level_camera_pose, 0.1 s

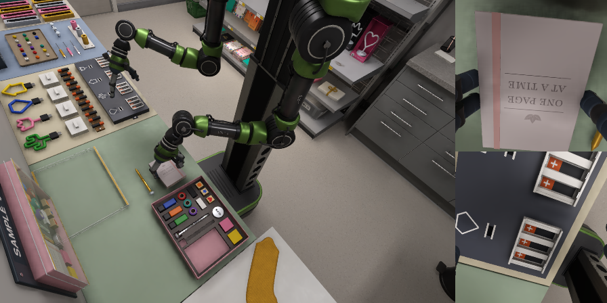R -342 772 869, 0 100 0, 45 0 89, 126, tips 0 -75 146, 12 74 147, -12 74 147. L -102 843 500, 0 100 0, -74 0 -67, 85, tips 0 52 145, 12 -51 147, -12 -51 146. Base. Camera 1730, 13 80 58, 99 -16 0
R414693467500600500545500589126t500500500i500500500m500500500 L475711375500600500426500433085t500500500i500500500m500500500 B500500500

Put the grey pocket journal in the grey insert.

L479702368500600501436501423071t500488500i500510500m500510500
